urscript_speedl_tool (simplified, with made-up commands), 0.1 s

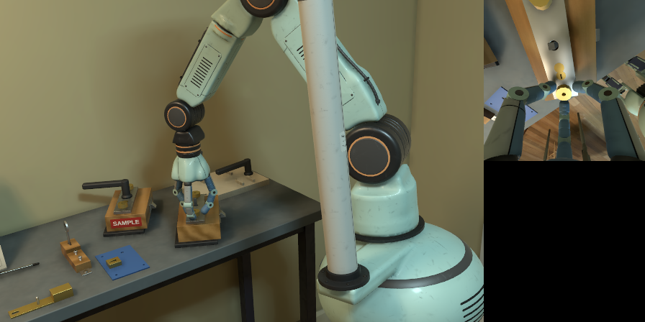R -153 571 1207, 0 100 0, 79 0 -61, 30, tips 0 -23 147, 20 12 147, -20 12 146. Base. Camera 654, -2 35 94, 100 6 0

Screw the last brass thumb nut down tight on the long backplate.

speedl(in_tool([0.000, -0.003, 0.004, -0.01, 0.00, -0.05]), a=5)
rq_move(200)
set_thumb([0.000, 0.000, 0.000])
set_index([0.000, 0.000, 0.000])
set_middle([0.000, 0.000, 0.000])
set_base([0.000, 0.000, 0.00])
